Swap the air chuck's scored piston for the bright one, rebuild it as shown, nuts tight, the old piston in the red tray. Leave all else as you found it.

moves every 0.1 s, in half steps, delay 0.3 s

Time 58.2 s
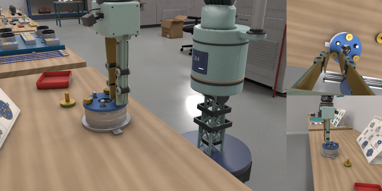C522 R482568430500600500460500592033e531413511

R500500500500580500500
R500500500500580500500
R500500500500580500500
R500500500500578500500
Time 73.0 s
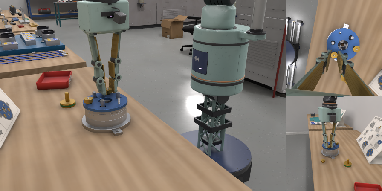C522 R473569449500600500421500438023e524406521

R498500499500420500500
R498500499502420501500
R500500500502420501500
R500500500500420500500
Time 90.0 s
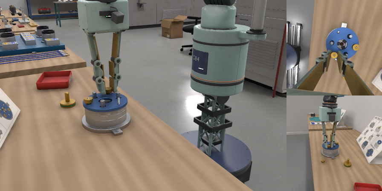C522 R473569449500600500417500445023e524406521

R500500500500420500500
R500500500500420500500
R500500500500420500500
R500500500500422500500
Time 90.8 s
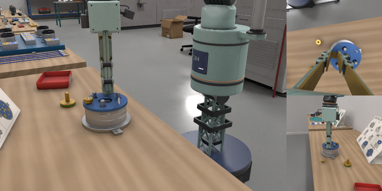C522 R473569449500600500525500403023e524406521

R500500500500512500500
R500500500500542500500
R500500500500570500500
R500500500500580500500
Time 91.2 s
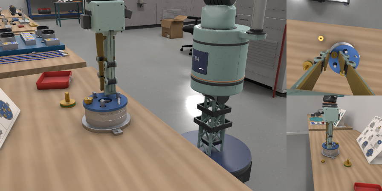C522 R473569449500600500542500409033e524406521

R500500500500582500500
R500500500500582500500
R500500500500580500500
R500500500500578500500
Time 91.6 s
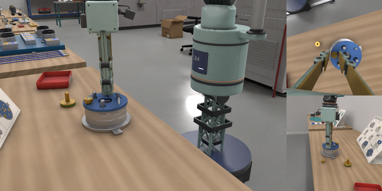C522 R473569449500600500498500400032e524406521

R500500500500580500500
R500500500500580500500
R500500500500580500500
R500500500500580500500
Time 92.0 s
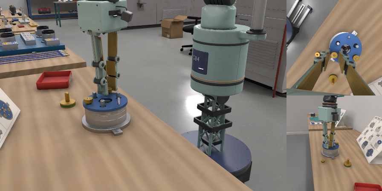C522 R473569449500600500440500420032e524406521

R500500500500580500500
R500500500500580500500
R500500500500578500500
R500500500500578500500
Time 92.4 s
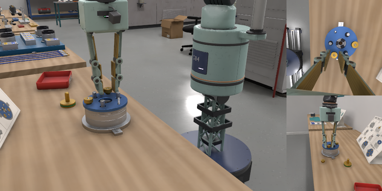C522 R473569449500600500405500470032e524406521

R500500500500580500500
R500500500500580500500
R500500500500580500500
R500500500500580500500
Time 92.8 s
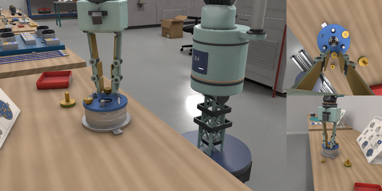C522 R473569449500600500403500523032e524406521

R500500500500580500500
R500500500500580500500
R500500500500578500500
R500500500500578500500
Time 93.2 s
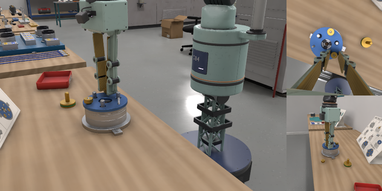C522 R473569449500600500434500575032e525406521

R500500500500580500500
R500500500500580500500
R500500500500580500500
R500500500500580500500
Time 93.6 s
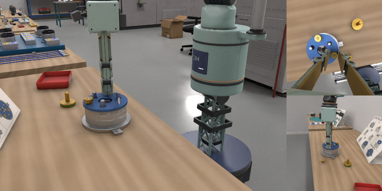C522 R473569449500600500490500599032e525406521

R500500500500580500500
R500500500500580500500
R500500500500580500500
R500500500500580500500
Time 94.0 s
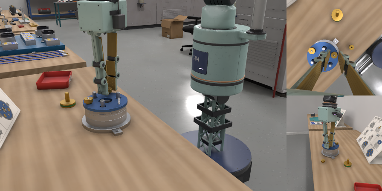C522 R473569449500600500556500583032e524406521

R500500500500578500500
R500500500500578500500
R500500500499564502500
R498500499499532502500
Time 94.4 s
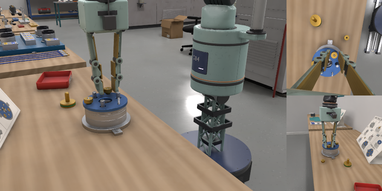C522 R473569449500600500594500534032e524406521

R501500498500508500500
hold
R500500500500498500484
hold
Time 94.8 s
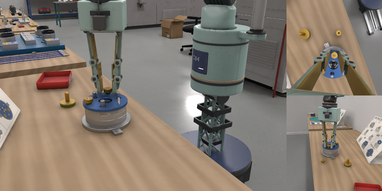C522 R473569449500600500599500490032e524406521

hold
hold
hold
R500500500500500500491
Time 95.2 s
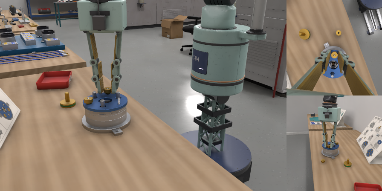C522 R473569449500600500600500490028e524406521

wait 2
R500500500500466500500
R500500500500432500500
R500500500500420500500
R500500500500420500500
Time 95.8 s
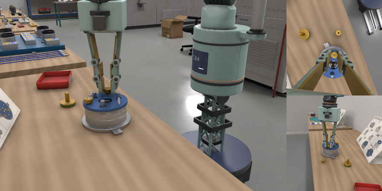C522 R473569449500600500600500490023e524406521

R500500500500420500500
R500500500500420500500
R498500499500420500500
R498500499500420500500
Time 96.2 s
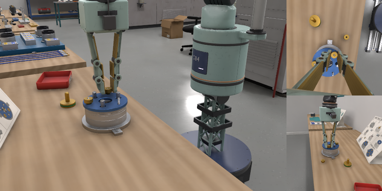C522 R473569449500600500589500546023e525406521

R498500499500422500500
R498500499500420500500
R498500499500420500500
R498500499500420500500
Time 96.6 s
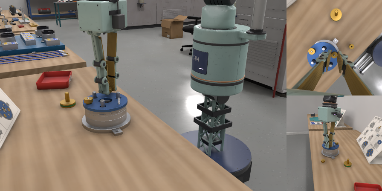C522 R473569449500600500546500589023e524406521

R498500499500420500500
R498500499500422500500
R498500499499422502500
R498500499499420502500
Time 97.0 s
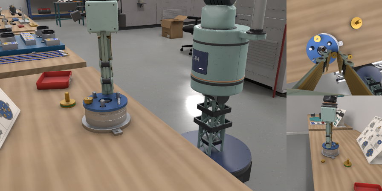C522 R473569449500600500486500599023e524406521

R498500499500420500500
R498500499500420500500
R498500499499420502500
R498500499499420502500
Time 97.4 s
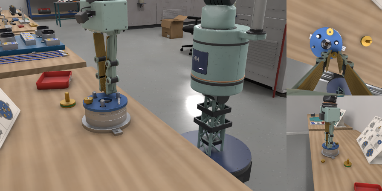C522 R473569449500600500437500578023e524406521

R498500499500420500500
R498500499500420500500
R498500499500420500500
R498500499500420500500
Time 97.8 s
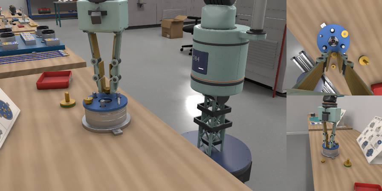C522 R473568449500600500402500519023e524406521

R500500500500420500500
R500500500500420500500
R500500500500420500500
R500500500500422500500
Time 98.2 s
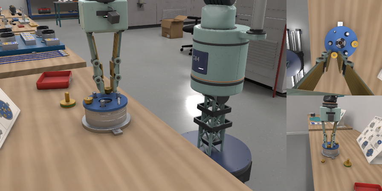C522 R473568449500600500409500458023e524406521

R500500500500420500500
R500500500500420500500
R500500500500420500500
R500500500500420500500
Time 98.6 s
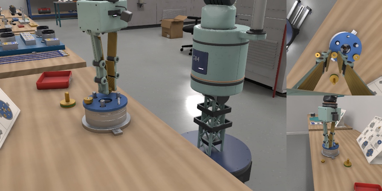C522 R473568449500600500450500413023e524406521

R500500500498420499500
R500500500500430500510
R500500500500462500509
hold
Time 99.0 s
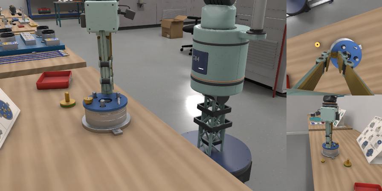C522 R473568449500600500510500400023e525406521

hold
R500500500500512500500
R500500500500542500500
R500500500500570500500
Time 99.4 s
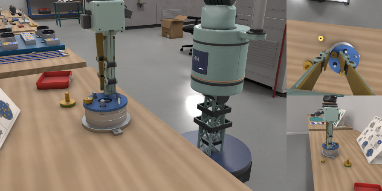C522 R473568449500600500542500409033e525406521

R500500500500580500500
R500500500500580500500
R500500500500580500500
R500500500500580500500
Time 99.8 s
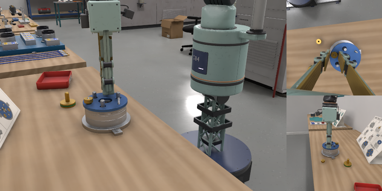C522 R473568449500600500513500401032e524406521

R500500500500580500500
R500500500500580500500
R500500500500580500500
R500500500500580500500
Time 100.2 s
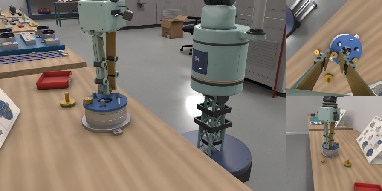C522 R473568449500600500453500412032e524406521

R500500500500580500500
R500498500500580500500
R500500500500580500500
R500500500500578500500
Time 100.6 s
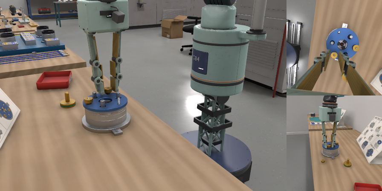C522 R473568449500600500410500455032e524406521

R500500500500580500500
R500500500500580500500
R500500500500580500500
R500500500500580500500
